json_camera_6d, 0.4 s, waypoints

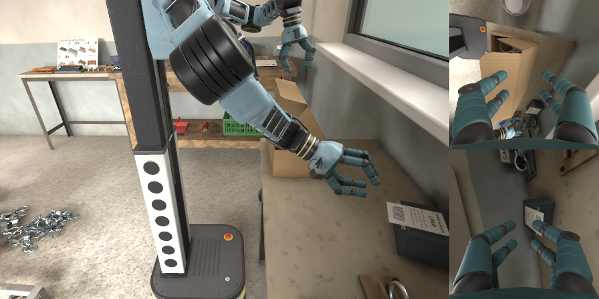R 319 73 586, 84 53 -13, -35 71 61, 25, tips 18 -21 131, 19 20 131, -19 20 132, -19 -20 131. L 260 -298 926, 23 90 36, 97 -23 -3, 53, tips 19 34 131, 19 -34 131, -19 -34 131, -19 34 131. Base. Camera 1327, -4 -87 -49
{"right": {"position": [0.319, 0.073, 0.586], "rotation": [-0.414, 0.462, -0.785, -0.351, 0.714, 0.605], "gripper": 0.025, "thumb": [0.018, -0.021, 0.131], "index": [0.019, 0.020, 0.131], "middle": [-0.019, 0.020, 0.132], "ring": [-0.019, -0.020, 0.131]}, "left": {"position": [0.260, -0.298, 0.926], "rotation": [-0.054, -0.358, 0.932, 0.971, -0.235, -0.034], "gripper": 0.053, "thumb": [0.019, 0.034, 0.131], "index": [0.019, -0.034, 0.131], "middle": [-0.019, -0.034, 0.131], "ring": [-0.019, 0.034, 0.131]}, "base": [0.000, 0.000, 0.000]}

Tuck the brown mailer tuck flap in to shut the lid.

{"right": {"position": [0.319, 0.074, 0.586], "rotation": [-0.414, 0.462, -0.784, -0.351, 0.714, 0.606], "gripper": 0.025, "thumb": [0.018, -0.020, 0.131], "index": [0.019, 0.021, 0.131], "middle": [-0.019, 0.020, 0.132], "ring": [-0.019, -0.020, 0.131]}, "left": {"position": [0.238, -0.249, 0.852], "rotation": [0.094, -0.491, 0.866, 0.987, -0.064, -0.144], "gripper": 0.053, "thumb": [0.019, 0.034, 0.131], "index": [0.019, -0.035, 0.131], "middle": [-0.019, -0.034, 0.131], "ring": [-0.019, 0.034, 0.131]}, "base": [0.000, 0.000, 0.000]}
